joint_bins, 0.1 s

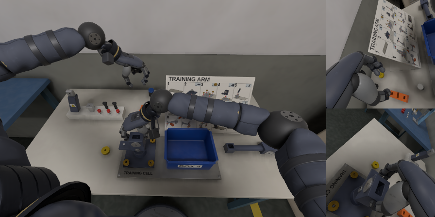R joints 77 -4 -92 87 90 -53 -21, 353 221 158, -1 0 -100, -31 95 0, 50, tips 15 14 124, 24 79 125, 7 79 125, -10 43 56, -22 42 51. L joints 107 71 -102 107 103 -56 -11, 521 279 295, 0 0 -100, -71 71 0, 38, tips 15 -20 124, 24 -74 125, 6 -74 125, -10 -40 66, -21 -39 60. Torso joints 701. Base. Head 19 48. Camera 125 27 650, 63 22 -75, 33 -94 0

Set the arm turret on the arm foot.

128 128 128 128 128 128 128 93 128 128 128 128 128 128 128 128 128 128 128 128 128 128 128 128 128 128 128 128 128 128 102 128 128 128 128 128 128 128 128 128 128 128 128 128 128 128 127 128 128 128 128 128
